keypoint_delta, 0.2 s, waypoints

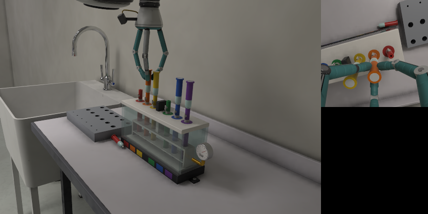R -29 166 825, 2 100 2, 12 -2 99, 11, tips 0 -12 198, 10 6 198, -11 6 198. Base. Camera 411, 2 30 95, 100 -5 0

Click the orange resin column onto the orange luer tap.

R500498500501499509499500488t500513496i482490493m518490493 B500500500
